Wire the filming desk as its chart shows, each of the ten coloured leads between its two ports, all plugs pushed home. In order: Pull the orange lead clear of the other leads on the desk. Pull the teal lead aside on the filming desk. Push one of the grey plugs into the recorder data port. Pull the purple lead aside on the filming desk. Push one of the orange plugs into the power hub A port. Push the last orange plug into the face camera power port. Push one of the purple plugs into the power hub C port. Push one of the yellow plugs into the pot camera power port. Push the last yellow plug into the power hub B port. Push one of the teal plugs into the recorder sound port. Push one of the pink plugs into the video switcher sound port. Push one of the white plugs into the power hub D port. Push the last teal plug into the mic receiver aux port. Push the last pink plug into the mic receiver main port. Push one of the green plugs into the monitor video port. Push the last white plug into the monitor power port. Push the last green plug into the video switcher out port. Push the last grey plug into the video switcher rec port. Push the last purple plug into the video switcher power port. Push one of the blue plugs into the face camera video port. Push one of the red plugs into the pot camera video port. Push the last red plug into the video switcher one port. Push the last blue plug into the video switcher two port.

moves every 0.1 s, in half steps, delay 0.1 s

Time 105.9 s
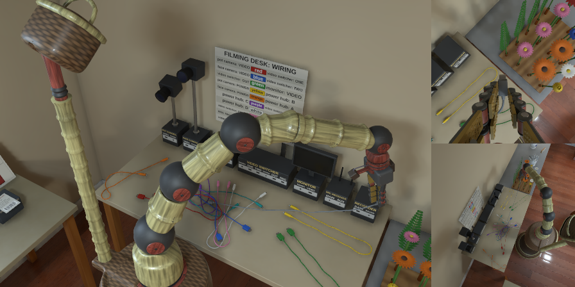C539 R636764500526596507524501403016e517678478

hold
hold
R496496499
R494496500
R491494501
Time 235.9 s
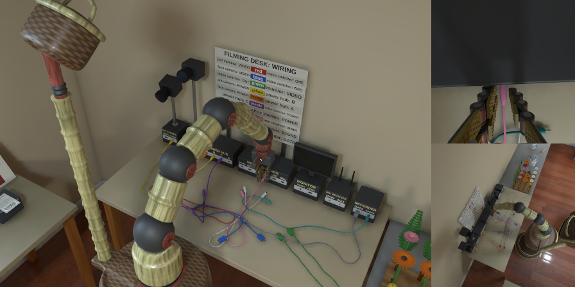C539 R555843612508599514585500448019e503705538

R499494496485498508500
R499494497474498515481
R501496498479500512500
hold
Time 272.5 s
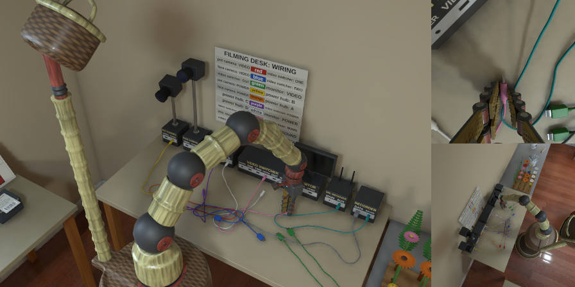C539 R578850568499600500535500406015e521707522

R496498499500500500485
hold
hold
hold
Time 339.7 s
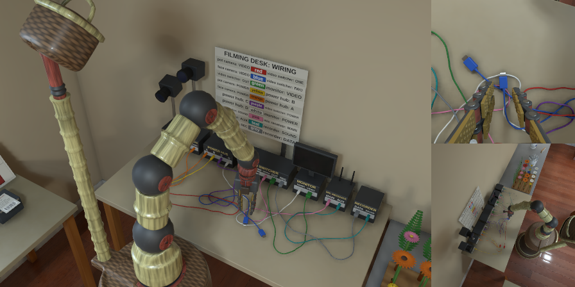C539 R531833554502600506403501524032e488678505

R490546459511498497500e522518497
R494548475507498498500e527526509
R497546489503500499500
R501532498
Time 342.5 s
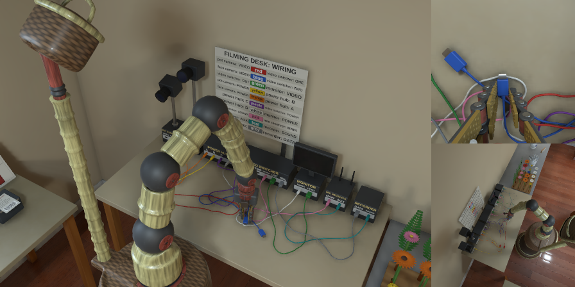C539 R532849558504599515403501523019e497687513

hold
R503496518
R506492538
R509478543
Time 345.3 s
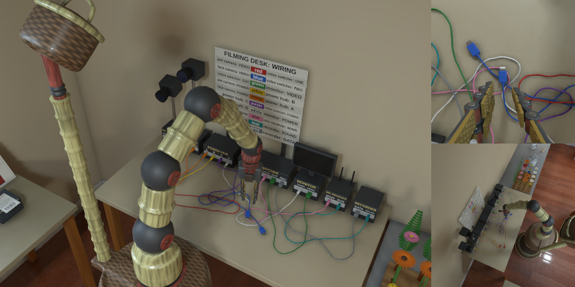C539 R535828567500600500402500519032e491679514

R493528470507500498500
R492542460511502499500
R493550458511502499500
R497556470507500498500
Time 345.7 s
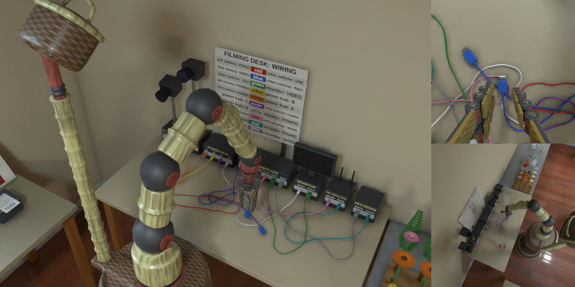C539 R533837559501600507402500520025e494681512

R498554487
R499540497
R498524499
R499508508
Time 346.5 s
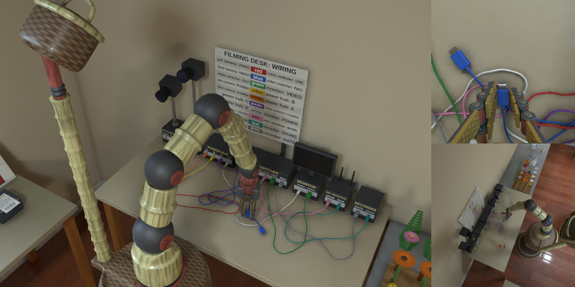C539 R534848563502600507402500519023e498688518

R504496520
R501496509
hold
hold
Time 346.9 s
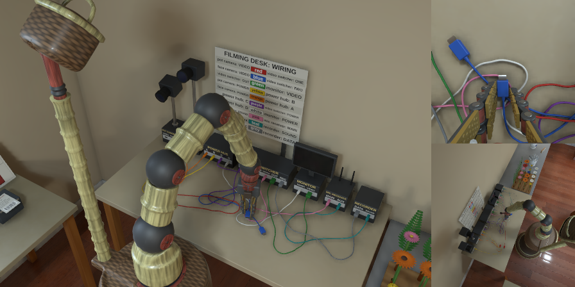C539 R535847566502600507402500519023e498689519

R499498497
hold
R499504497
R499506496503502499477
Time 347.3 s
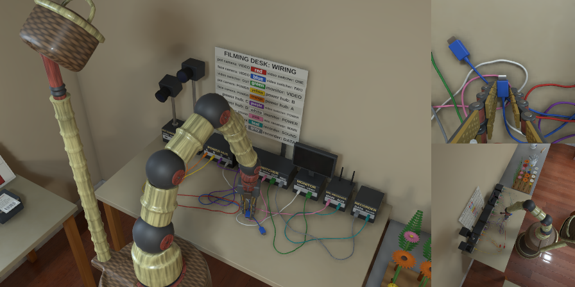C539 R535848565502600508402500519023e498689520

R500504494
hold
hold
hold
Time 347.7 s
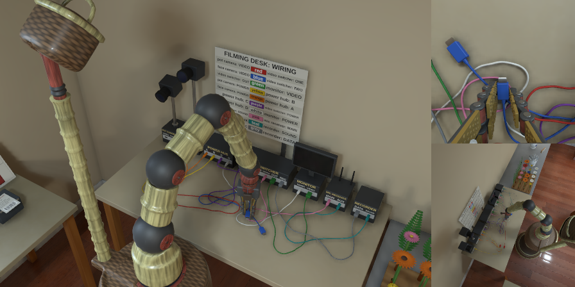C539 R535849565503600509402501520020e498690519

hold
hold
hold
hold
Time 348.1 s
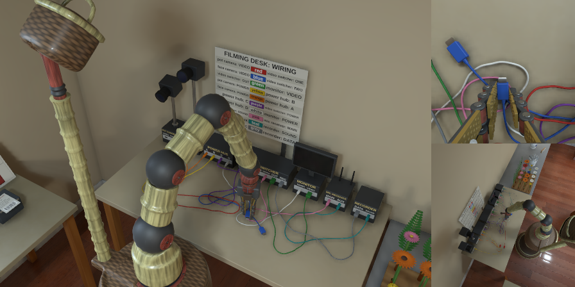C539 R535849565502600509402501520019e498690519

hold
R498498499500500500510
R498498499500500500503
hold
R501496498
hold
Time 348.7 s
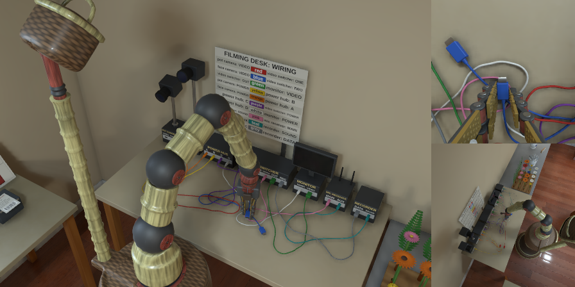C539 R535849565502600508402501520022e498690520

hold
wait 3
R500496500504500499500
R499494502509502499500
R499494502509502499500
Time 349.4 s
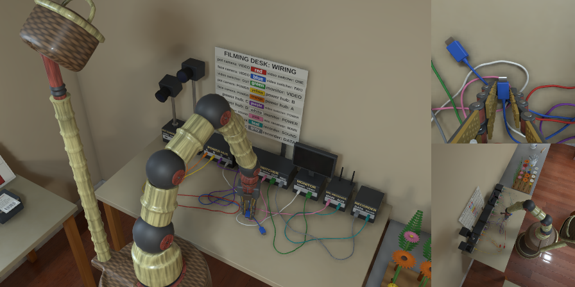C539 R535849566503599511402501520022e498689518

R500496500507500498500
R501496498504500499500
R501496498
hold
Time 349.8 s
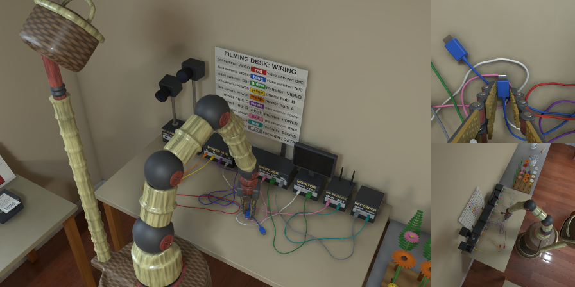C539 R535848566504599515402500521022e498689517

R498498499500500500478
hold
hold
hold
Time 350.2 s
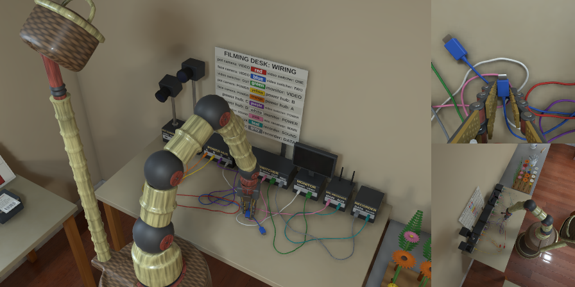C539 R535848566504599515402500521020e498689517

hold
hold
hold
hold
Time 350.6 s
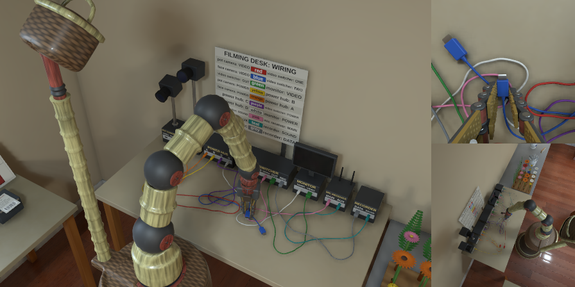C539 R535848566504599515402500521019e498689517

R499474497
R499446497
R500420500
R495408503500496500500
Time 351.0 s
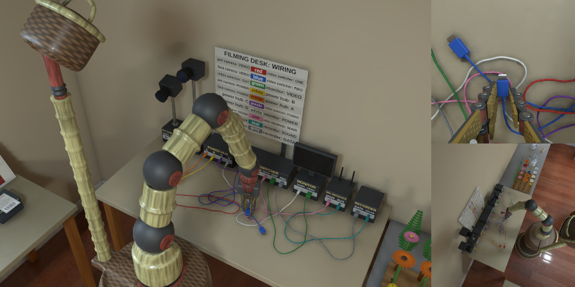C539 R535841566504599515402501521019e494683513

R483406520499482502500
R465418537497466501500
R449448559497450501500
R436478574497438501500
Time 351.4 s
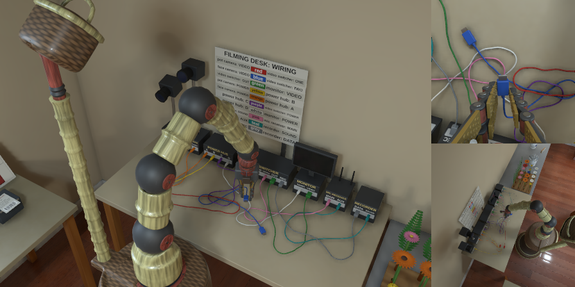C539 R530823572502599515400501503020e485675509

R430494578497432501500
R431496576497432501500
R429496574499432502500
R429496574501432503500
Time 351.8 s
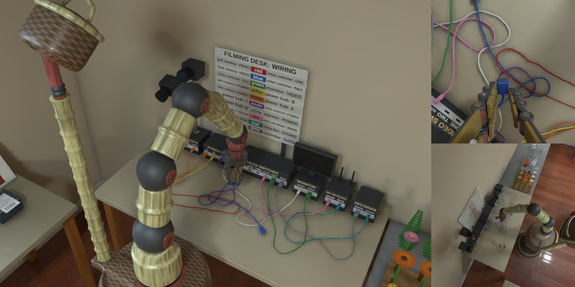C539 R515821589495599510411501455019e481678519

R429498574500432500500
R431502574500432500500
R433506577500432500500
R433506577502432501500
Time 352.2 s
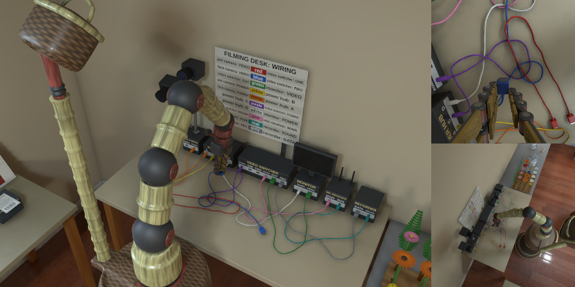C539 R502821604492599506439500421019e477682528

R431510574502434501500
R432510572502434501500
R432514572501432498500
R434516573501432498500
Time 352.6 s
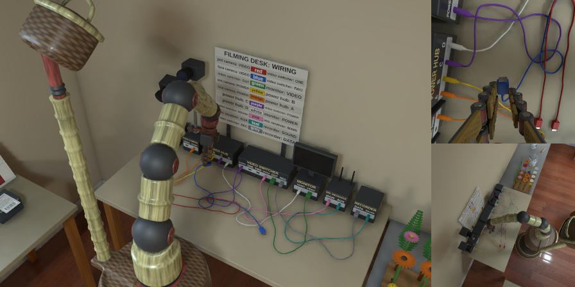C539 R487824621491600501486500401019e472690540

R433518575502434501500
R433520575502434501500
R434522573504434499500
R434522571504434499500
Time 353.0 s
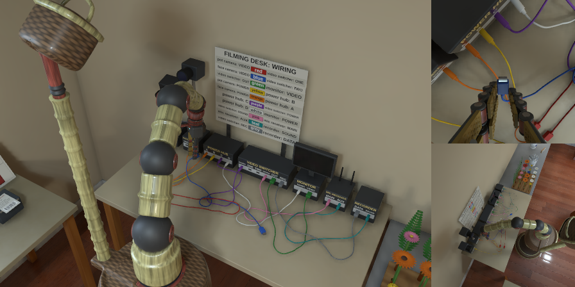C539 R471829641493600496543499410019e462706556

R436520574504434499500
R440524573504438499500
R461532567504452499500
R487536559502470501500
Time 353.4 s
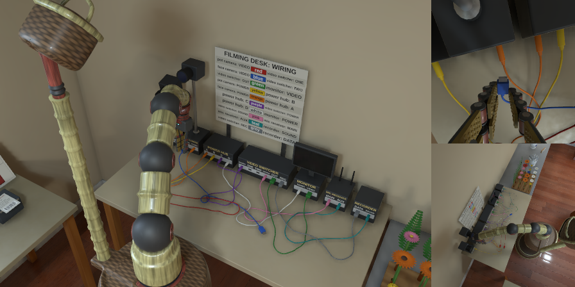C539 R457835658497600495580500440019e455722567

R505532544502484501500
R512524527
R509510511
hold
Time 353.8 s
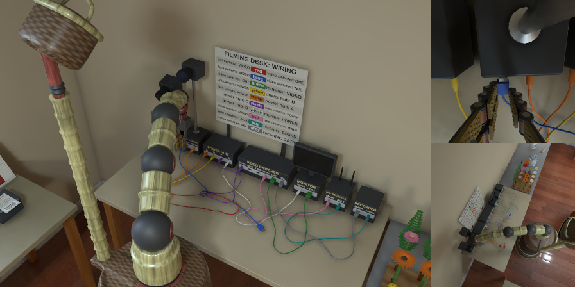C539 R458842667497600494586499449019e456734572

hold
hold
hold
hold
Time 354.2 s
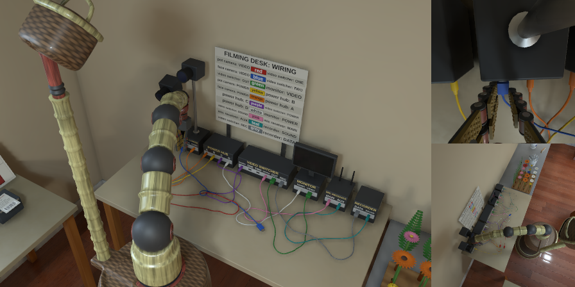C539 R458842667497600495586500448019e456734572

R503496497
R504494495
hold
hold
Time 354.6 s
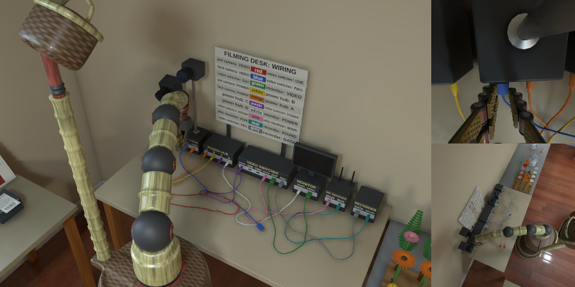C539 R458842667497600495586500448019e456733572

hold
R485496480502496501500
R470496463504492499500
R456494454508486496500
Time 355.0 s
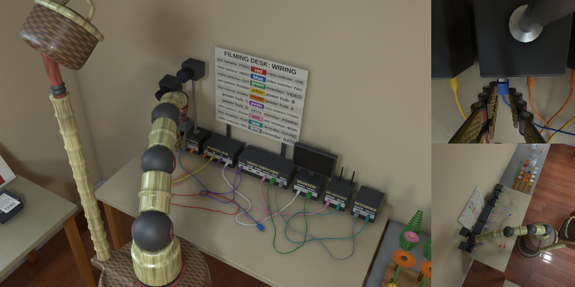C539 R455843664497600496587500451019e454728570

R450496454508482496500
R461508466505484497500
R479522480503490499500
R492528491
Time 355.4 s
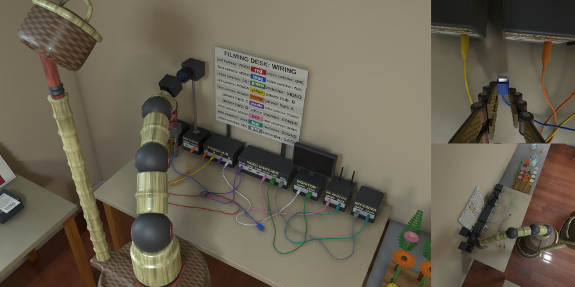C539 R446845657500600501592500461019e449721566

R499522497499500502510
R501508496499500502507
hold
hold
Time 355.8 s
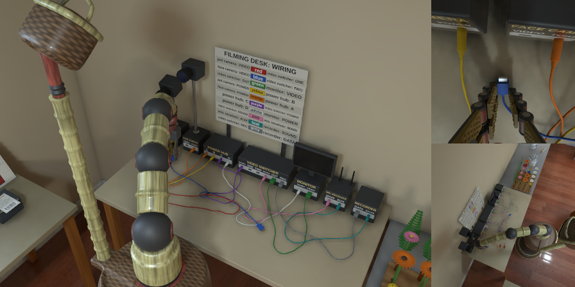C539 R446848657500600500592501461019e449723567

hold
hold
hold
hold
hold
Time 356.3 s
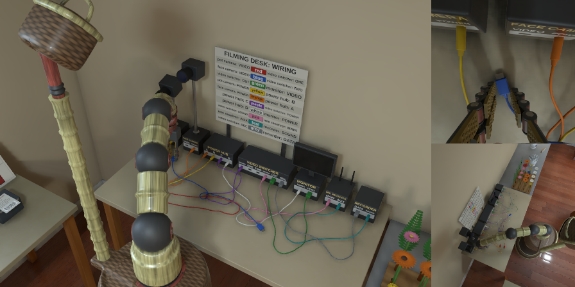C539 R446849657500600500592500461026e449723567

hold
hold
hold
R499494496
hold
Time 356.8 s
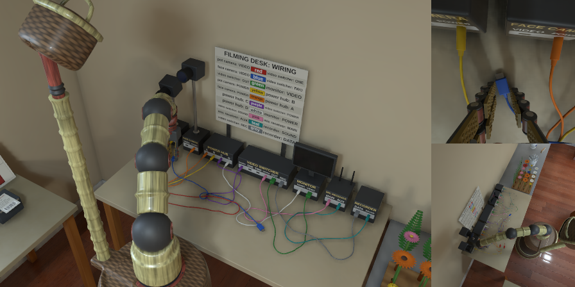C539 R446848657500600500592500461026e449723567

hold
hold
R503498499500484500500
R504500499500468500500
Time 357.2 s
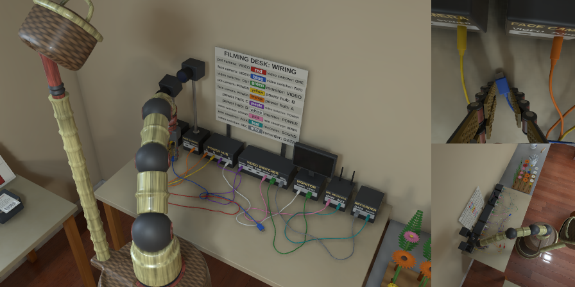C539 R446848657500600500594500465026e449723567

R504502499502464501500
R503500499502470501474
R501496496500484500500
R501494496500494500500
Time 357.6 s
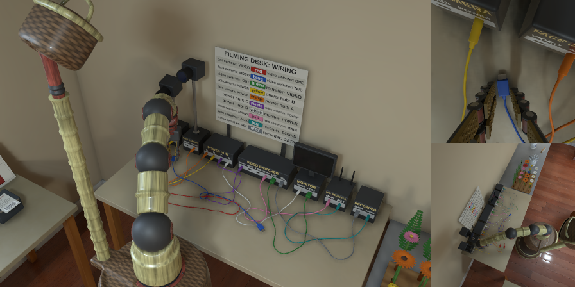C539 R447849657500600500599500485026e449724567

R501496498
hold
hold
hold
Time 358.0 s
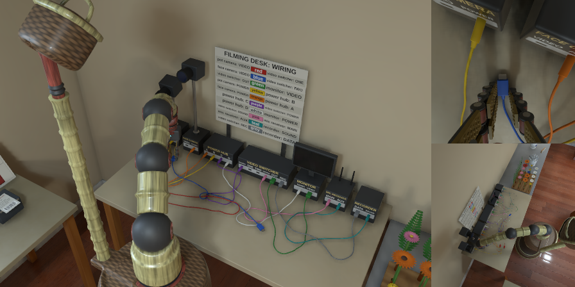C539 R447849657500600500599501486019e449724567

hold
hold
hold
R501474496
